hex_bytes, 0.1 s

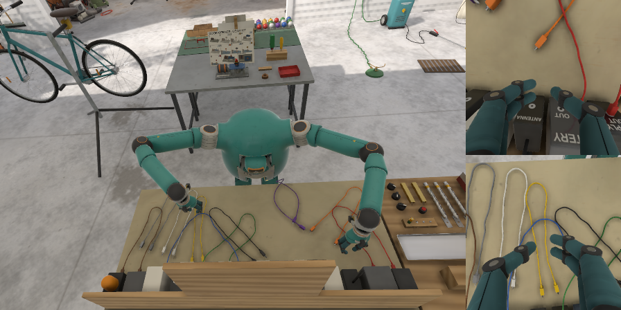R -292 1045 611, 6 97 22, 100 -6 -4, 22, tips 0 -20 146, 12 18 147, -12 19 147. L 388 1085 408, -5 100 -8, 100 5 1, 22, tips 0 20 145, 12 -19 147, -12 -19 146. Base. Camera 2038, -7 74 67, 100 10 0

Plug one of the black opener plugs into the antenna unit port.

800800800800800800D4380080080080080080080080080083969C80C7FD7F6761D2C800800800800800800800800800800800800
